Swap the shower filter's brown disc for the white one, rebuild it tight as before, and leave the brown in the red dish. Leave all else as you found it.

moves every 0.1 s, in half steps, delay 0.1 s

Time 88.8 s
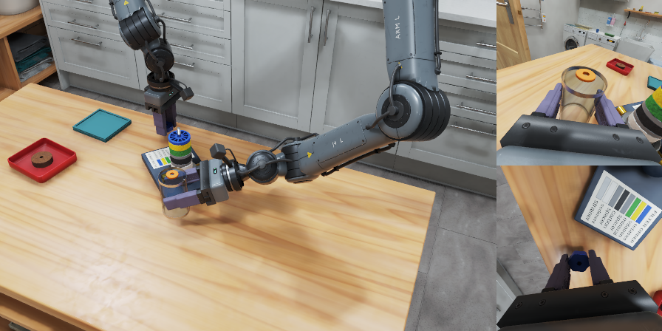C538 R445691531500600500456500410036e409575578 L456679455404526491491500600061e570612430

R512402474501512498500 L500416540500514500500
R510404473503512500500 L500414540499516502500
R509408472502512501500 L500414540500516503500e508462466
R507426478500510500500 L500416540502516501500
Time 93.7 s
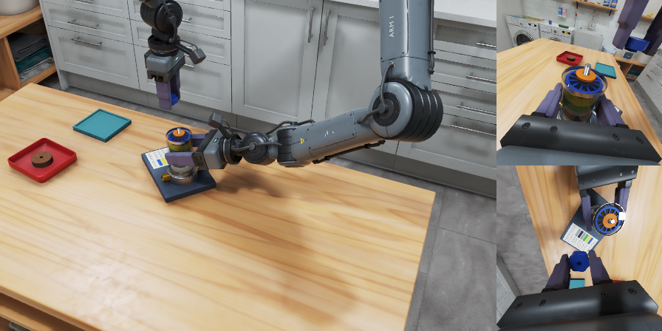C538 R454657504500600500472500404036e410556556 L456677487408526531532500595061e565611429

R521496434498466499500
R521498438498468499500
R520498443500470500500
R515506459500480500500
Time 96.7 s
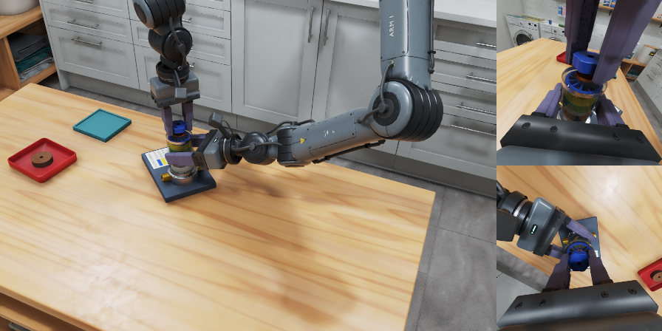C538 R461662486500600500406500465036e420564539 L456677487408526531532500595061e565611429

R500502497499620502500e500498500
R500502497499620502500e500498500
R500502497500620500500e500502500
R498502499500620500500e500500500
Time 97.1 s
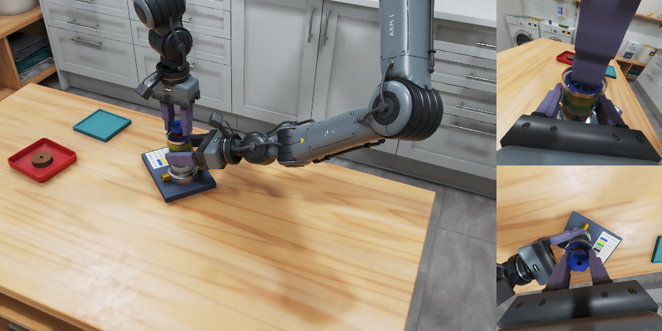C538 R461662486500600500414500552036e420564539 L456677487408526531532500595061e565611429

R498502499499620502500e501502498
R498502499500620500500e501500498
R498502499500618500500e502508501
R498502499500618500500e501500498
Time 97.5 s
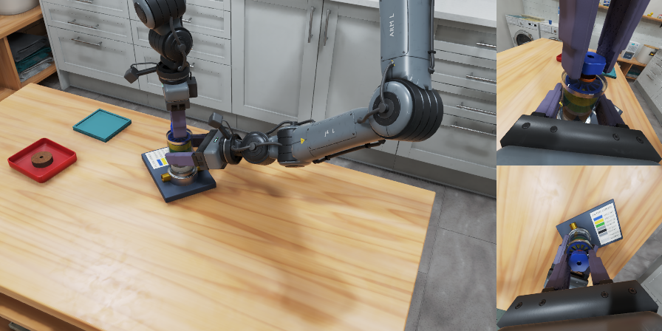C538 R461662486500600500487500599036e420564539 L456677487408526531532500595061e565611429

R498502499500620500500e501502498
R498502499500620500500e501502498
R498502499500618500500e501500498
R498502499500618500500e501500498
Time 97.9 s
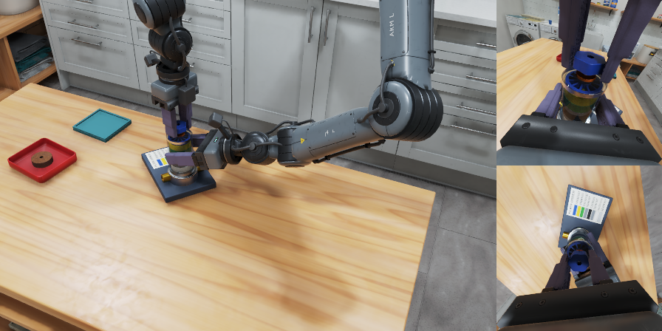C538 R461662486500600500570500572036e420564539 L456677487408526531532500595061e565611429

R500502500500620500500e501500498
R500502500500620500500e501502498
R500502500500618500500
R500502500500610500500e500526510
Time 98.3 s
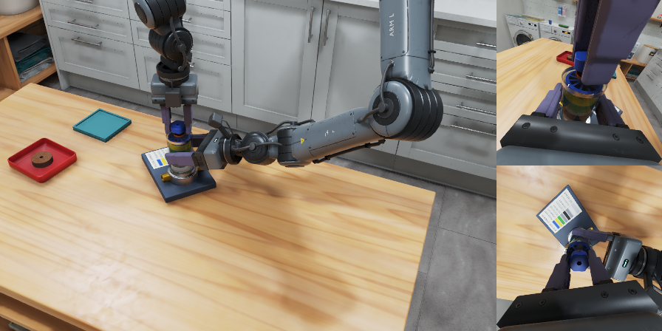C538 R461662486500600500599500490036e420564539 L456677487408526531532500595061e565611429

R500502500500570500500
hold
hold
hold
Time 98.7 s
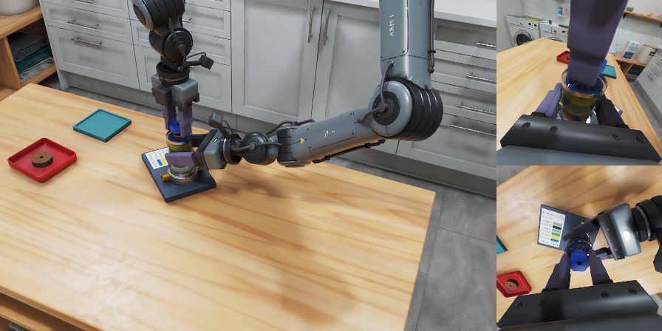C538 R461662486500600500581500441036e420567540 L456677487408526531532500595061e565611429

R500502500500500500510
hold
hold
hold
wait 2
